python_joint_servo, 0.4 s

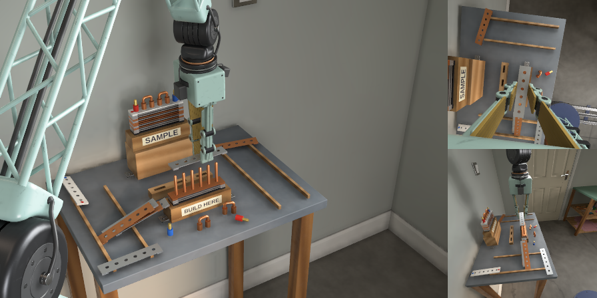R joints 47 45 105 0 28 -136, 561 -568 974, 2 -3 -100, -100 1 -2, 31. Torso joints 245. Base. Camera -597 18 1795, 74 -41 -53, -49 -87 -1
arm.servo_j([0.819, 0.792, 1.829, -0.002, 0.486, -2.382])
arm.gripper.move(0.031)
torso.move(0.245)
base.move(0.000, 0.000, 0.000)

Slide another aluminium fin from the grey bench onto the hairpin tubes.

arm.servo_j([0.817, 0.806, 1.837, 0.001, 0.497, -2.388])
arm.gripper.move(0.022)
